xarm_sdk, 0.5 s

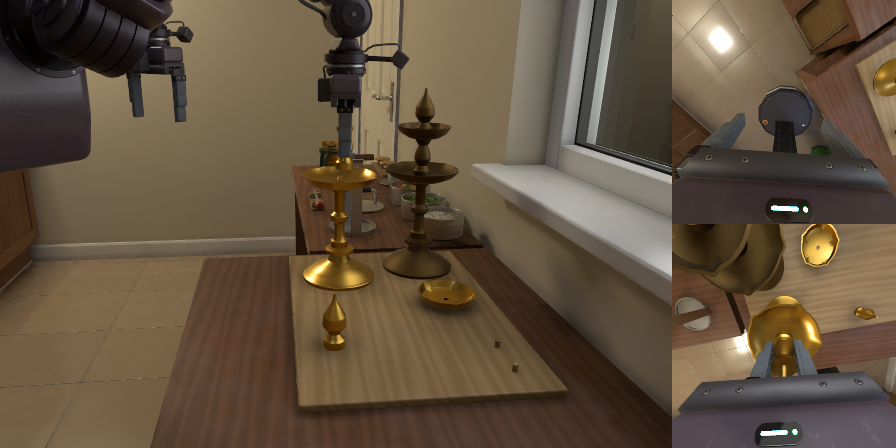R 444 -335 246, 0 1 -100, -84 -54 -1, 28. L 373 43 285, 0 0 -100, 0 -100 0, 110. Base. Camera -331 -824 409, 80 52 -31, 55 -84 1
right.set_servo_cartesian([443.5, -334.6, 245.9, -179.6, 0.2, -57.1])
right.set_gripper_position(218)
left.set_servo_cartesian([373.2, 42.6, 284.6, -179.9, 0.1, 0.0])
left.set_gripper_position(850)
base.move(0.0, 0.0, 0.0)

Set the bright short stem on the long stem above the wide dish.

right.set_servo_cartesian([440.7, -328.2, 232.6, -179.6, 0.3, -55.6])
right.set_gripper_position(3)
left.set_servo_cartesian([373.2, 42.6, 284.7, -179.9, 0.1, 0.0])
base.move(-0.1, 0.0, 0.0)
